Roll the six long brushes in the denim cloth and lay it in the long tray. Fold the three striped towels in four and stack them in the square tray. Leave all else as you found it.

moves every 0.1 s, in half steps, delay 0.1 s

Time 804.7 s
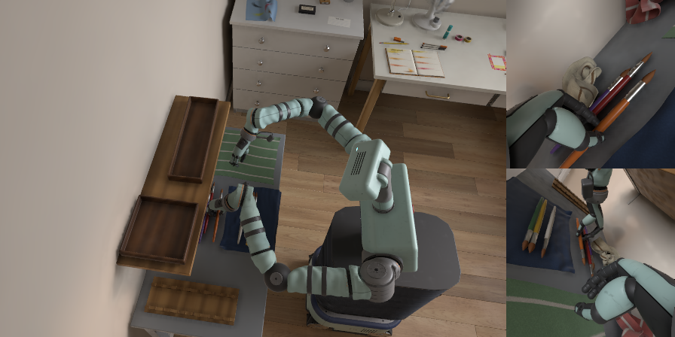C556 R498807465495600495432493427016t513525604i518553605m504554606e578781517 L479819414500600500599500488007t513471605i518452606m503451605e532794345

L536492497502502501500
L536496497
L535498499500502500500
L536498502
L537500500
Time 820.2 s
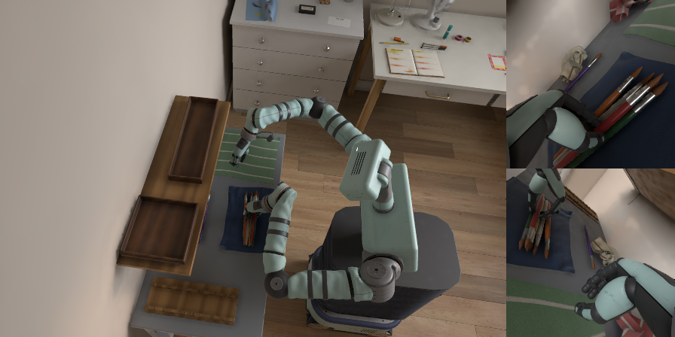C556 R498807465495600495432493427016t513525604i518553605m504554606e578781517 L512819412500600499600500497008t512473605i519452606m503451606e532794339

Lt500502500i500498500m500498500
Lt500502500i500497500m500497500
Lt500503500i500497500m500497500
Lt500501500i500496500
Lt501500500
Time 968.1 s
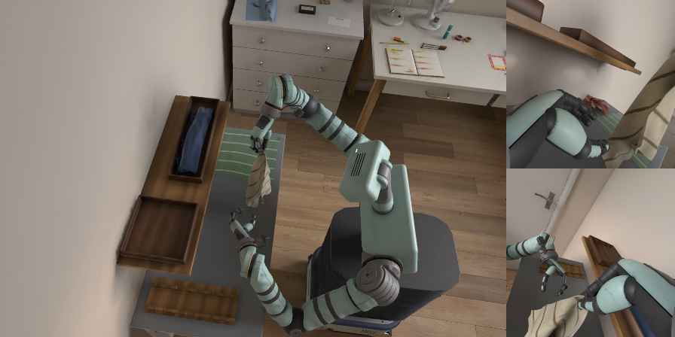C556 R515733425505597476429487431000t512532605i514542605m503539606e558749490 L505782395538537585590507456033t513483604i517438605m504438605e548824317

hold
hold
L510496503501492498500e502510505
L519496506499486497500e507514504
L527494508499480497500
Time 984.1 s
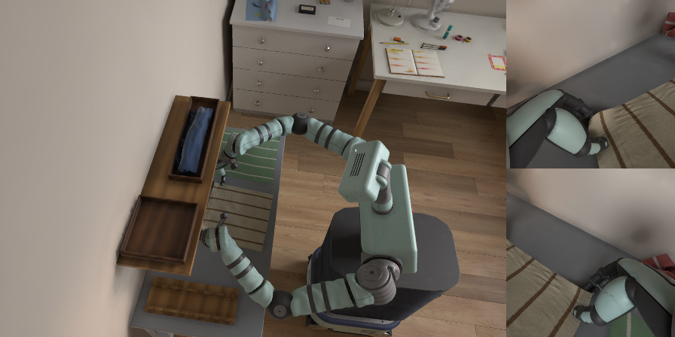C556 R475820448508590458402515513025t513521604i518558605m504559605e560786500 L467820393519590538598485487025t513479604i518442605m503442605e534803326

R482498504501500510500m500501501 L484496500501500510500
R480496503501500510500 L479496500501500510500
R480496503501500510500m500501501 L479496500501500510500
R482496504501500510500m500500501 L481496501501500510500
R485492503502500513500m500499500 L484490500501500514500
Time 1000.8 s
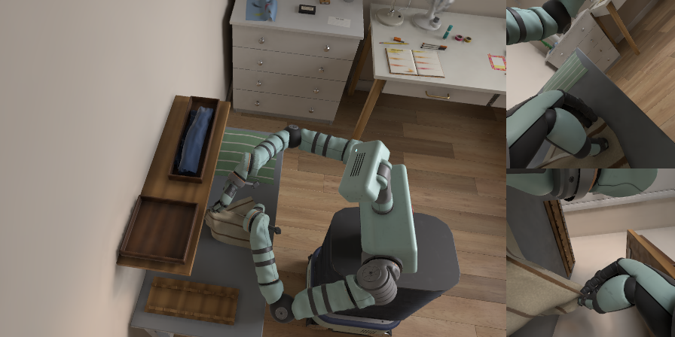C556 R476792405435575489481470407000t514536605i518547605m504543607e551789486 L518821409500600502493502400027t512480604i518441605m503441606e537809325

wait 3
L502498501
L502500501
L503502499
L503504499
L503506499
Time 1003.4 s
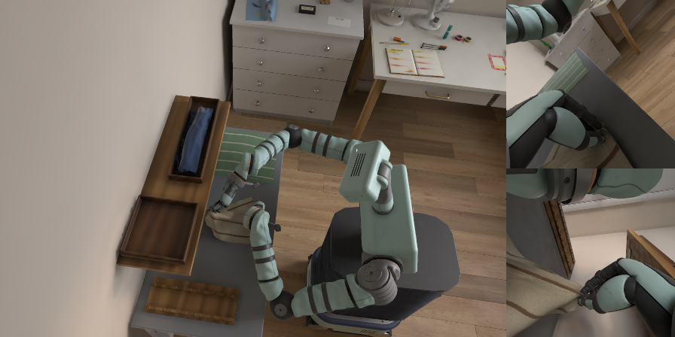C556 R476792405435575489481470407000t514536605i518547605m504543607e551789485 L518821412500600502494502400002t512472605i518457606m503457606e537809327

Lt501488497i500505498m501502498
Lt502483495i499508497m501504497
Lt502481494i499508497m501506497
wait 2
Li499509496
L505498498m500507497
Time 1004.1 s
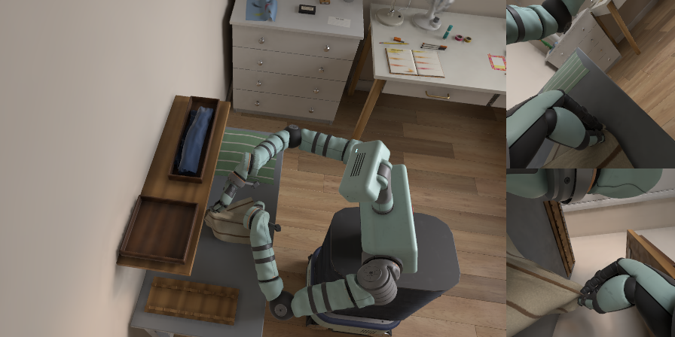C556 R476792405435575489481470407000t514536605i518547605m504543607e551789486 L517821412500600502494502400000t513471605i518459605m504457606e537809327

R503496499 L511490497
L516478495501502503500
R503494499 L520466493
L521462491501502503500
R503494499 L521462491501502503500
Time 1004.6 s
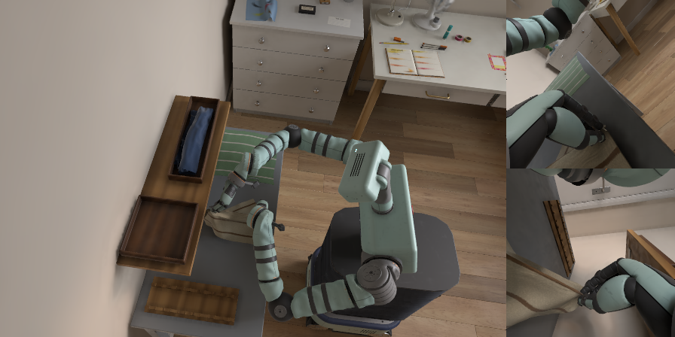C556 R476792405435575489481470407000t514536605i518547605m504543607e551789486 L521816411498600502493502400000t513470605i519458605m503458606e536807325

L520462488499502502500
L518464485498504499500
R503496499 L514464483499504497500
L512464482497502496500
L514462483497502496500
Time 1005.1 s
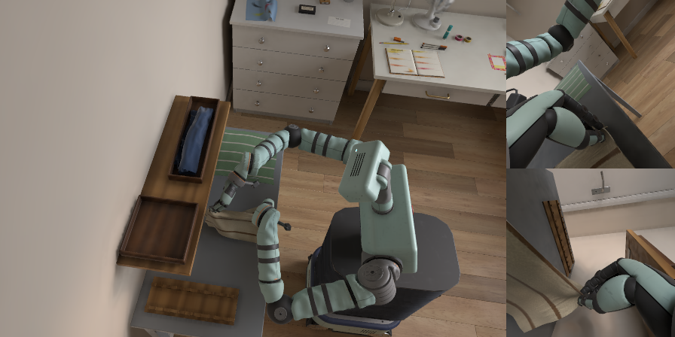C556 R476791405435575489481470407000t514536605i518547605m504543607e551789486 L525807407498600502490501401000t513470605i519458605m503458606e534800322

R503496499 L512464482499504497500e497480494
R503494499 L511464481499504497500e497482494
L509462480498502495500e496478491
L508462482498502492500
R502494501 L508462482498502492500
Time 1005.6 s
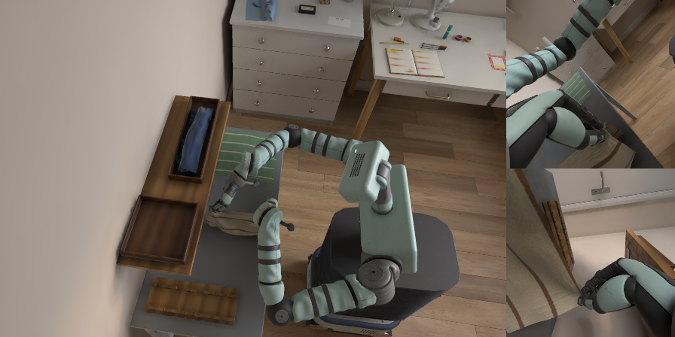C556 R476791405435575489481469407000t514536605i518547605m504543607e551789485 L527797402502600500487500401000t513471605i519459605m503457606e533792319

L507464483498502495500
L506470485500502496500
L505480491500500496500
L502490497499500497500
hold
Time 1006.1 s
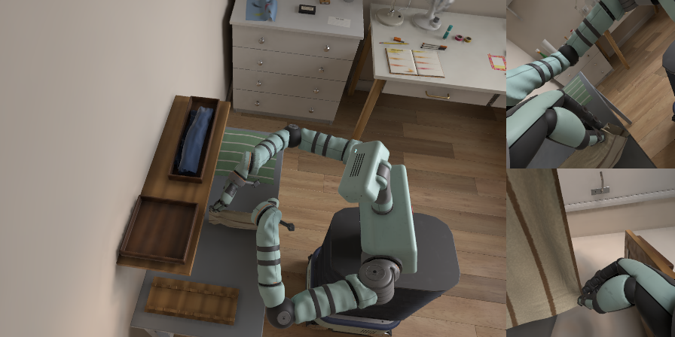C556 R477790405435575489481469407000t514536605i518547605m504543607e551788486 L528790398507600499486500401000t513471605i519459605m503457606e533786316

hold
hold
hold
hold
hold
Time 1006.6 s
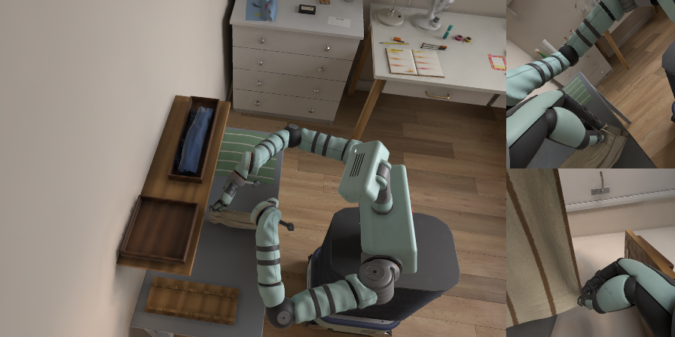C556 R476790405435575489481469407000t514536605i518547605m504543607e551788486 L528790398507600499486500401000t513471605i519459605m503457606e532785316

hold
hold
hold
hold
hold
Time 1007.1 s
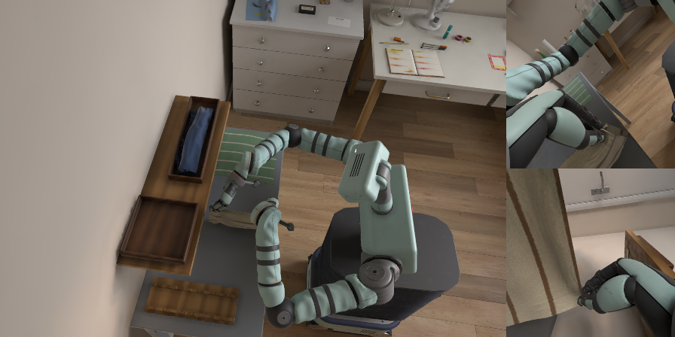C556 R476790405435575489481469407000t514536605i518547605m504543607e551788486 L528790398507600499486500401000t513471605i519459605m503457606e532785316

hold
hold
hold
hold
hold
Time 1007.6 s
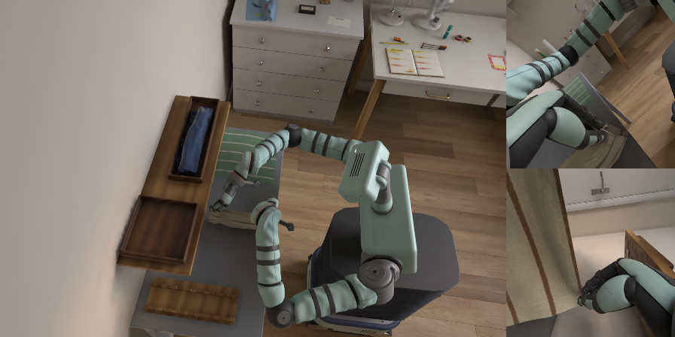C556 R476790405435575489481469407000t514536605i518547605m504543607e551788486 L528790398507600499486500401000t513471605i519459605m503457606e532785316

hold
hold
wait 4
R500504509498500499500 L503506511498500499500
R500510521495498497500 L502512522494500499500
R500516530493498496500 L500518530492500498500
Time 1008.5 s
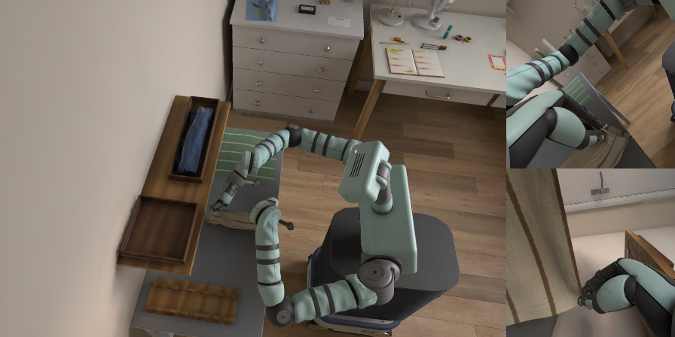C556 R476791406436576488481469407000t514536605i518547605m504543607e551789486 L528791399508600498486499401000t513471605i519459605m503457606e532786317

R500520532491498495500 L498520533492500498500
R499524531492498493500 L500524532493500501500
R499524531492496493500 L501526530492498502500
R499526531491496491500 L501526530494500503500
R500526530491496491500 L500526530495500504500
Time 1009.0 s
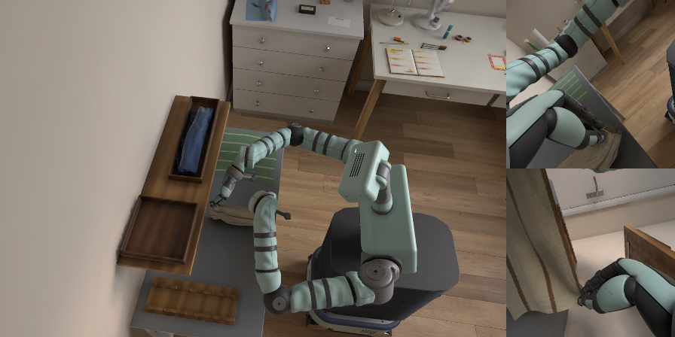C556 R476798415441578480481463409000t514536605i518547605m504543607e555794492 L527798407509599490486491401000t513471605i519459605m503457606e531786325

R498524529490496492500 L501528528495500504500
R498526529490496492500 L502528529495500504500e502522533
R498526529493496492500 L502526529496500507500
R501526528493496492500 L502526529496500507500
R501524528491494491500 L502528529495500504500
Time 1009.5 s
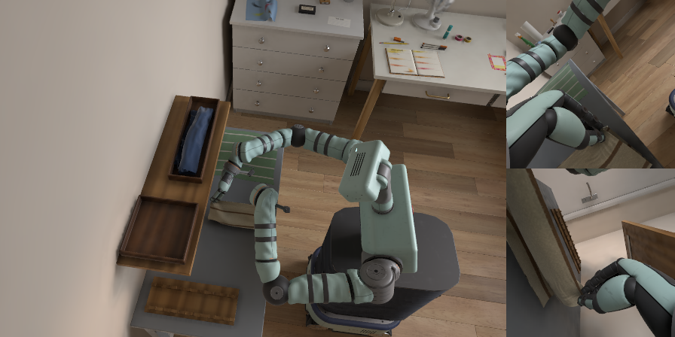C556 R475806423448581471482457412000t514536605i518547605m504543607e559799494 L527805415504599486486486402000t513471605i519459605m503457606e530789333

R501524528492494489500 L501526530495500504500
R501524528492494489500 L503526531496500507500
R501524530492494489500 L504526530496502507500
R501520530493492487500 L507524529497502505500
R502520529493492487500 L507522529497500505500
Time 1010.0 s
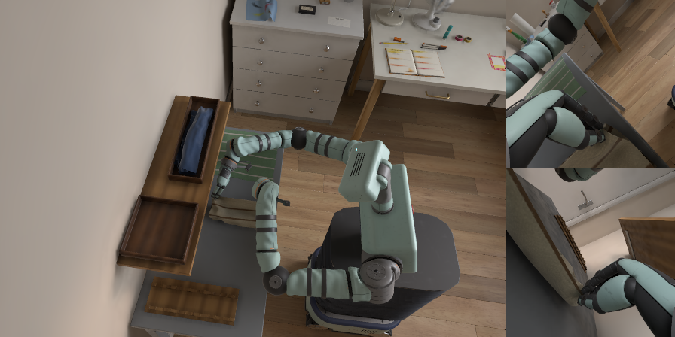C556 R475813431459583462482452414000t514536605i518547605m504543607e561804495 L527813423500598481486481403000t513471605i519459605m503457606e531792342

R504520530495494488500 L506522531497500505500
R504520530497494489500 L506522531
R503514527498494492500 L506518526
R504508521498496495500 L505514519
R503502511 L504506509
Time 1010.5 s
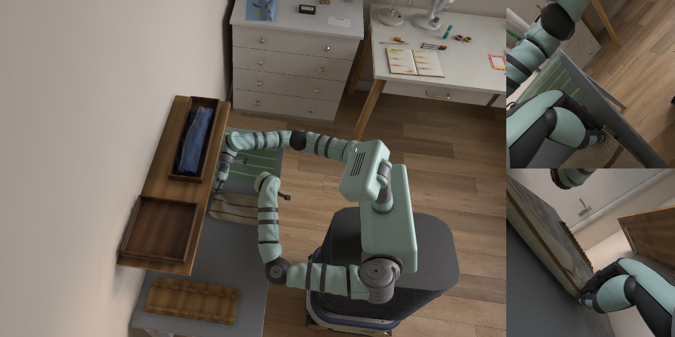C556 R476819439470585456483450415000t514536605i518547605m504543607e561805494 L528820432498598479487479403000t513471605i519459605m503457606e533794350

L503500502
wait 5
R502496497
hold
hold
hold
Rt500512496i499494498m500494497 Lt501485495i498507497m501505497
Rt499501498i500500499m499502498 Lt501494497i499498499m501497498
Rt498490500i500507501m499511499 Lt500504499i500486501m501488499
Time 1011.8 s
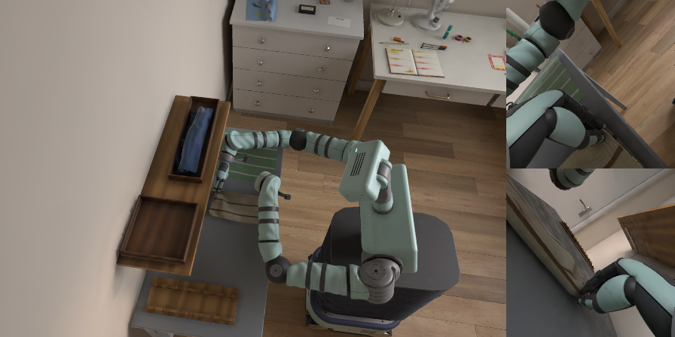C556 R476819440470585456483450415000t514536605i518547605m504543607e561805494 L528820433498598479487479403000t513471605i518459605m503457606e533795351

Rt498486500i500509501m500512499 Lt500508500i500483501m500487500
Rt498485501i500509501m500513500 Lt500510500i500486500m500488500
Rt500491500i500505500m500507500 Lt500506500i500494499m500494500
Rt500496500m500503500
Li500501500
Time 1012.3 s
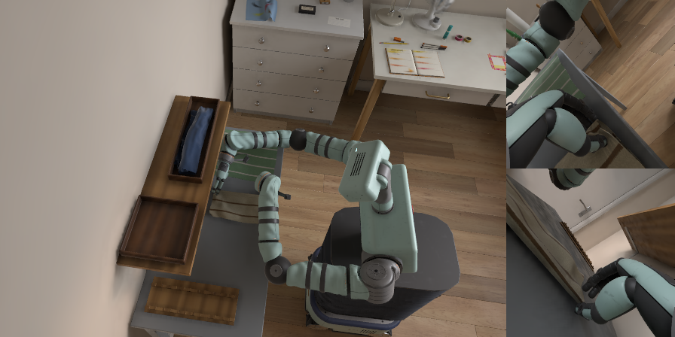C556 R476819440470585456483450415020t512524604i518557606m503557605e561805494 L528820433498598479487479403023t513478604i518442605m503443605e533795351

R501498498t501497500 Lm500501500
hold
R503498502 L503496504
R506496510t500496501 L505496512
R505494519 L505494519
R504494521 L504492523
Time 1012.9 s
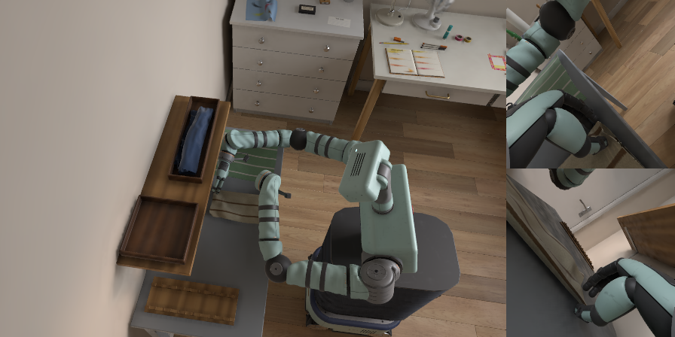C556 R477819442470585456483450415023t513522604i518557605m503557605e562805495 L528820435498598479487479403022t513478604i518443605m504443605e533794353

R506488517503502499500t500497501 L501488519503498502500
R508480511508506498500 L500480509506494501500e501506507
R507474504509508496500t500501500 L499474502509490500500e499506497
R508474502509510496500 L498474499510490499500
R506478501 L498480499507494499500
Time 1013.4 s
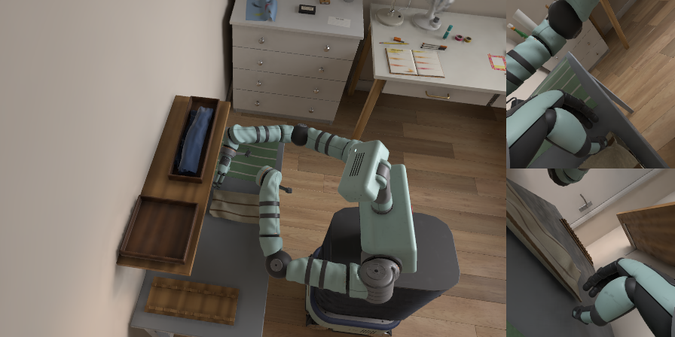C556 R478816445471587462478455414025t513520605i518557605m503557605e563803499 L528816438498599484492484402022t513478604i518443605m504443605e533794355

R505488498503502499500 L503490499
R503496499t500501500
hold
hold
hold
hold
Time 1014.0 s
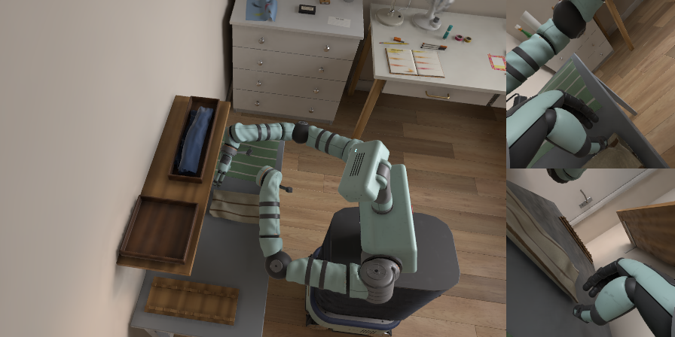C556 R478814446470589464475457413023t513522605i518557605m503557605e563801500 L528815439499599486493486401022t513478604i518443605m504443605e533793355

R504494497 L500496496
hold
hold
hold
R505494498502506497500t500495500i500505500m500505500e502490505 L499494490503492499500t500505500i500494500m500494500
R511490497504514493500 L494490483505486498500
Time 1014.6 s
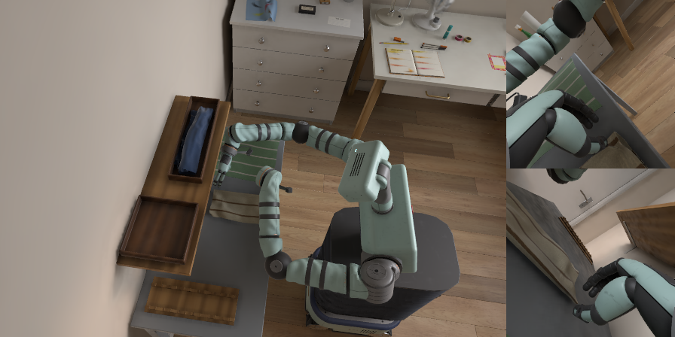C556 R478814446471589464475457413023t513522605i518557605m503557605e563800500 L528815438499599486494486401023t513478604i518443605m504443605e533793354

R517486494503520490500 L487486474508478498500
R522486494502526488500 L482482467509472496500
R523486495504528484500 L480480462509468496500t500501500
R523484495506528485500 L480482462509468496500
R522486494506528485500 L479482463509468496500
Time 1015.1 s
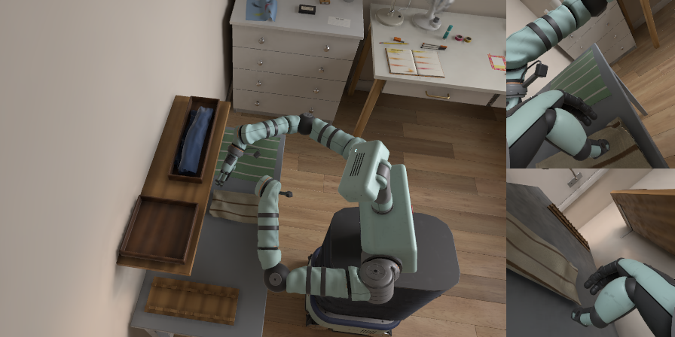C556 R483811445474593474452464420033t513517605i518562605m503562605e568795507 L523811431504600494518494402033t513483604i518437605m504438605e531794344

R523488492504528484500 L479482463509468496500
R522488489504528484500 L478484465509468496500
R522490489504530484500 L477486467509468496500
R522492489501530487500 L478490470506468497500
R520492488497528489500 L480496475505468498500
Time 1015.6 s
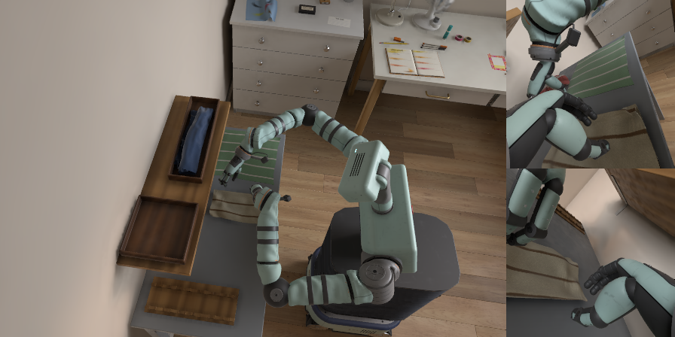C556 R489809444482597484427476436033t513517605i518562605m503562605e570785511 L516808422509600505547500412033t513483604i518437605m504437605e531794333

R520494488496528491500 L479500479504466500500e504508484
R520498488496530491500 L477500480504466500500
R519498486495530488500 L477500480504466500500
R520498484495528488500 L477502480504466500500
R520500484496528491500 L477504480504468500500
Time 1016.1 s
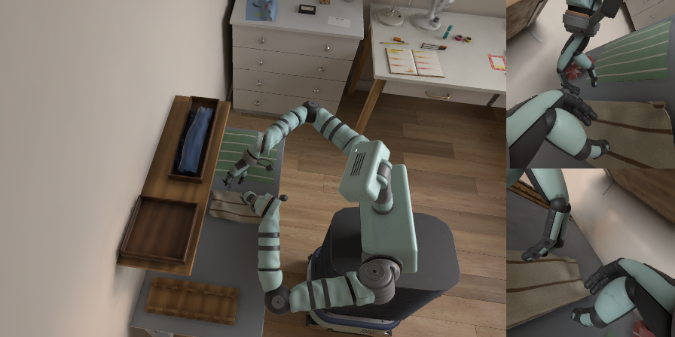C556 R495809440488598484409483462033t513517605i518562605m503562605e570780511 L509808416506599513575504434033t513483604i518437605m504437605e532794326

R519500483496530491500 L478502481503468499500
R519500483494530490500 L478502481503466499500
R520498484494528490500 L476502482504466500500
R520500484497528489500 L476502482504468500500
R519500486497528489500 L478502481504468500500
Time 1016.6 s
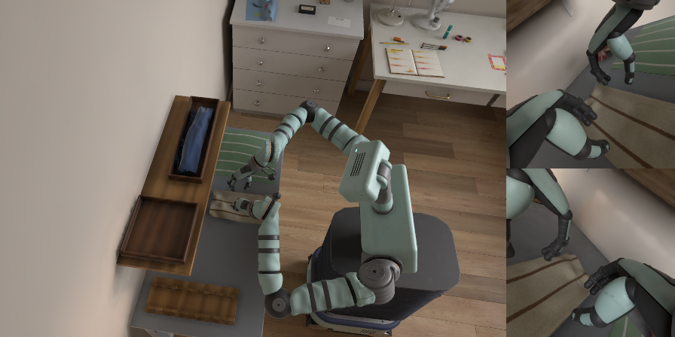C556 R499810436492598483402490486033t513517605i518562605m503562605e568778509 L502810412503598517590505458033t513483604i518437605m504437605e532793325

R516500488498522492500 L484500484504474500500
R512498491498516495500 L490498490503482499500
L496498495500490500500
R504496497
hold
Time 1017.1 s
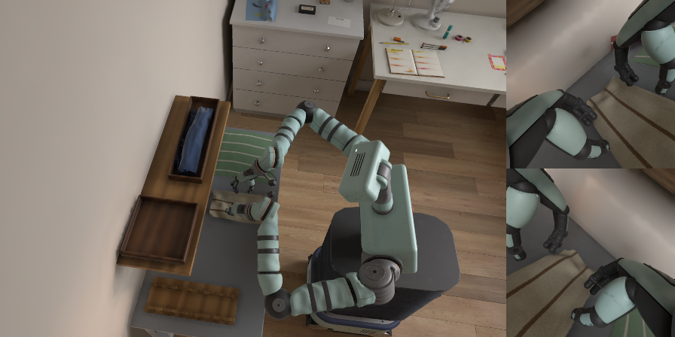C556 R502811434495598482400495501033t513517605i518562605m503562605e565776507 L499811409500598520597505475033t513483604i518437605m504437605e532792324

hold
R501508498499498502500 L504506500502500501500
R501518498497496501500 L505518503
R501524498497494501500 L506524506501498503500
R503526499499494502500 L506526506503496504500
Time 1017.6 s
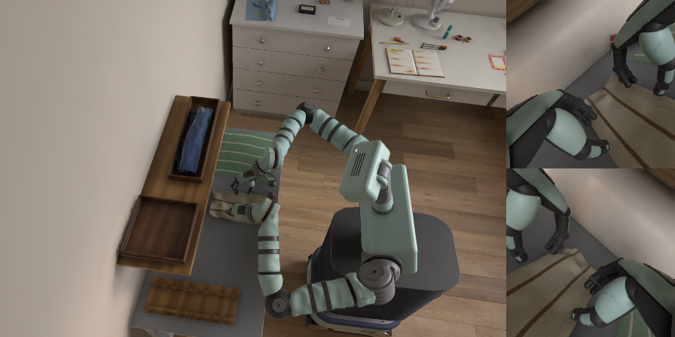C556 R502814434495598481400495499033t513517605i518562605m503562605e566778507 L499814410499598520597506475033t513483604i518437605m504437605e532794324

R504524497499494502500 L504526505
R502520497 L505520503502498501500
R501512498 L504510500
R501500498500498500500
R503496499
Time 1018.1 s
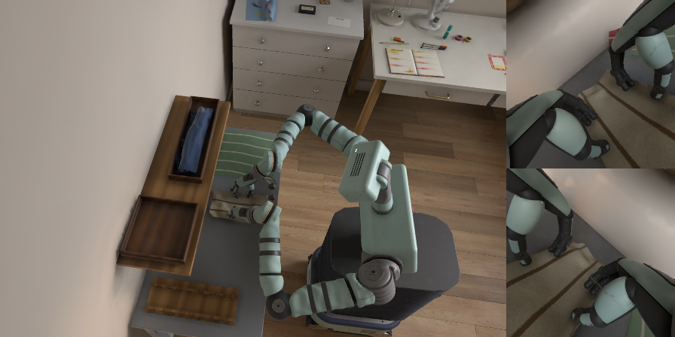C556 R502819434495598480400494496033t513517605i518562605m503562605e566782508 L500819411497598522597508477033t513483604i518437605m504437605e533798324

hold
hold
hold
R501498498
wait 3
R503498499 L502498501
R501500498 L502500501
R501502498 L502502501
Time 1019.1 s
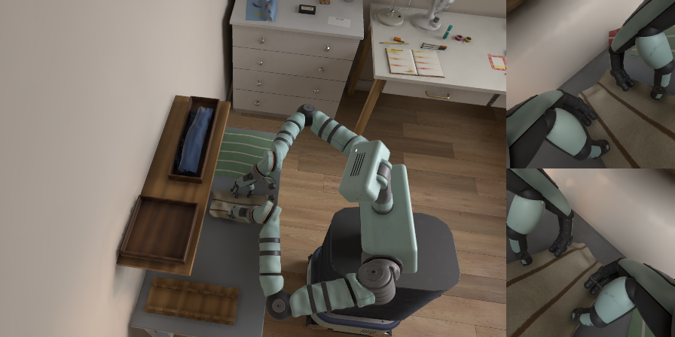C556 R502820434495598480400494495033t513517605i518562605m503562605e567782508 L500819411497598522597508477033t513483604i518437605m504437605e533798325

R501504498 L503504499
R502504497 L503504499
R502504497t500499500 L503502499
L502502501
L500502500
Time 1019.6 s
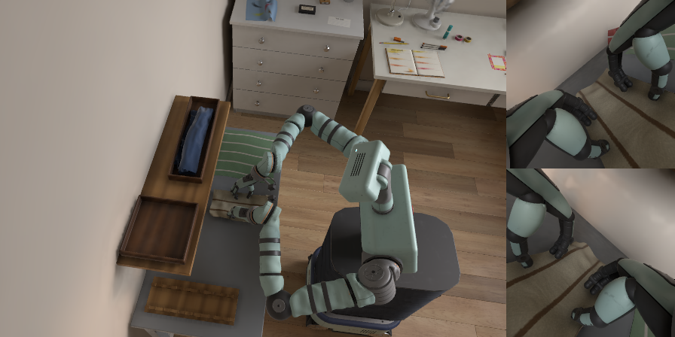C556 R502821433495598480400494495033t513517605i518562605m503562605e566783508 L500821412497598522597508477033t513483604i518437605m504437605e533799325

L500502500
hold
Lt500501501
Rt500498500
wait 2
Rt500504500i500495500m500495500 Lt500495500i500505500m500505500
R498504499 L498502499
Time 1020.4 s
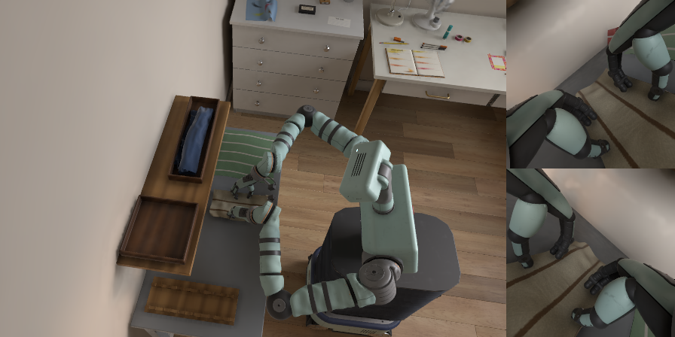C556 R502821433495598480400494495033t513517604i518562605m503562605e566783507 L500821412497598522597508477033t512483605i518437605m504438605e533799325

Ri500495500m500495500 L496502500t500494500i500505500m500505500
R496502500t500504500i500495500m500495500 L496502500t500494500i500506500m500505500
R496502500t500504500i500495500m500495500 L496502500t500495500i500505500m500505500
R496504500i500495500m500495500 L494502499t500495500i500506500m500505500
R496504500t499505500i500495500m500495500 L496502500t499495500i500506500m500506500
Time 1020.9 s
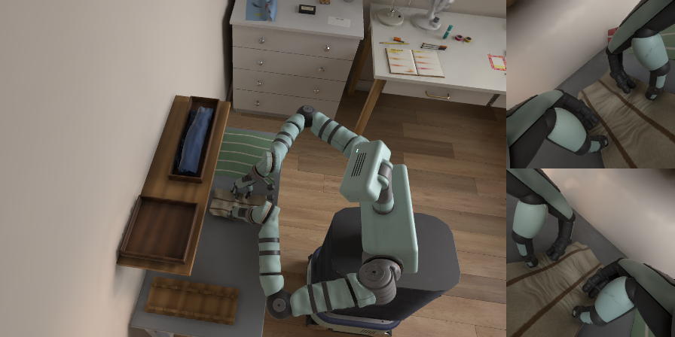C556 R501821433495598480400494495022t513520604i518554605m503555605e566783507 L499821412497598522597508477019t513477605i518446606m504446605e533799325

R496504500i500495500m500495500 L496502500t499494500i500506500m500506500
R496502500t499505500i500494500m500495500 L494500499t499494500i500506500m500506500
R496502500t499506500i500494500m500495500 L494502499t499493500i500506500m500506500
R496504500t499506500i500494500m500495500 L496502500t499492499i500507499m500506499
R496504500t499507500i500494500m500495500 L496502500t499496499i500507499m500506500
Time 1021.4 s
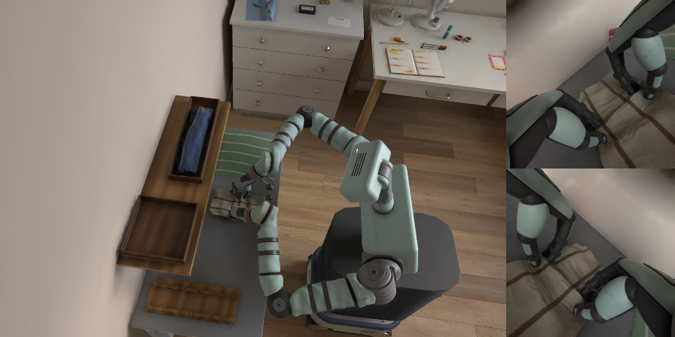C556 R499821434495598480400494495011t513524605i518546606m503548605e565783507 L497821412497598522597508477007t514473606i518453606m504453606e533799325

Rt499504499i500494499m500495500 L496504500i499508498m500506499
Rt499502499i500493498m500494500 Lm500506500
R500504500t499507498i499496498m500498499 Lt499494498i499503499m500501499
Rt500512497i499495498m500498499 Lt499487497i499505498m500502499
Rt500517495i499493497m500498498 Lt500482495i499508497m500503498
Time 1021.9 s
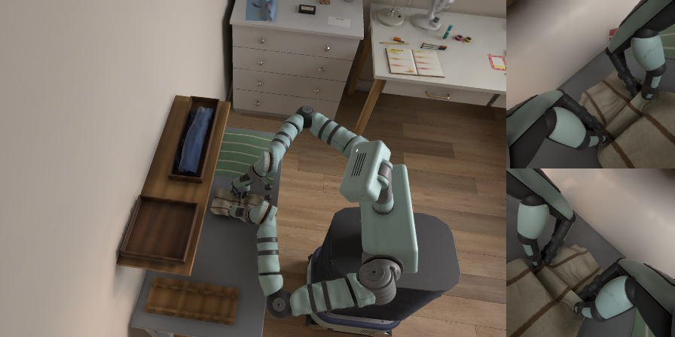C556 R498821433495598480400494495003t514526605i518540605m503543605e565784506 L496821412497598522597508477001t514472605i518458605m503459605e533799326

Rt500518494i499492496m500497498 Lt500481494i499509496m500504498
Li499510496m501505498
Rm500497499 Lt500482494
hold
hold
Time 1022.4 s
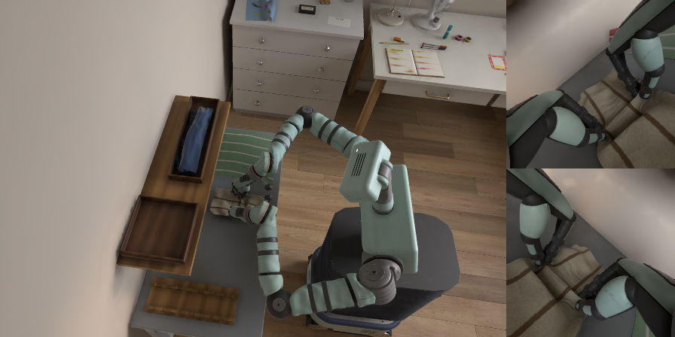C556 R499821433495598480400494495000t514529604i518540605m503542604e565784506 L497821412497598522597508477000t515469605i517458605m504458605e533799326

Lt500482493m500506497
R502496501 L500498500
R502486501 L501488498
R502472501 L501474498
R502462501 L504464497
R504458500 L506458497
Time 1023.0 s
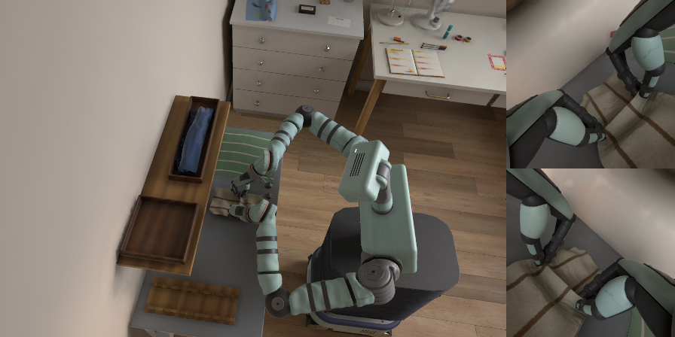C556 R498817434495598479400494495000t514529604i518541605m503542604e565782507 L496818412497598522597508477000t514469606i517458605m504460605e533798326

R504458500 L505458496
R504460500 L502460497
R504460500499502502500 L502462497502502501500
R504460500 L504460497
R505460498498502503500 L505460496501502503500
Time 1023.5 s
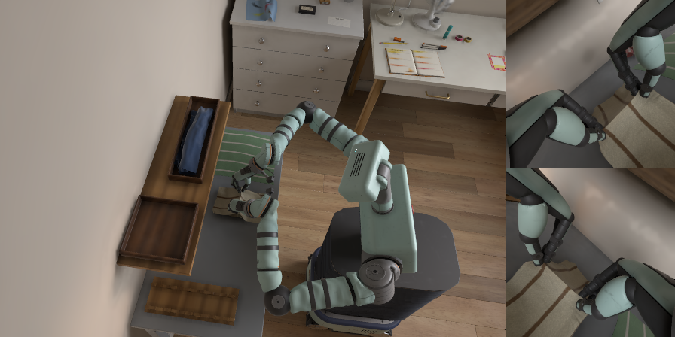C556 R499807434494598479400493496000t514530604i518541605m503542604e565776507 L497807412497597523597509477000t515469606i517458605m504460605e531791326

R505460498500502504500 L505460496501502503500
R505460498500502504500 L505460496501502503500
R505458498498502503500 L502458497503502504500
R504460500498502503500 L502458497
R504460500500502504500 L505460496501502503500
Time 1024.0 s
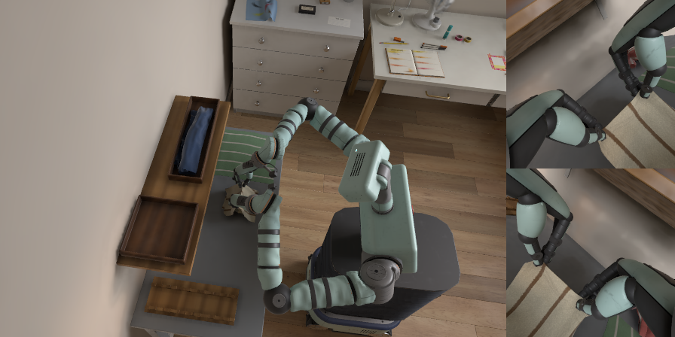C556 R500797433490597478401490498000t514530604i518541605m503542604e566771507 L497797412495597524596512475000t515469606i517458605m504460605e531786326

R505460498500502504500 L505460496501504503500
R505462498 L504462497
R504466500499502502500 L502466497501502503500
R504476500 L502476497
R503488499 L502488497502500501500
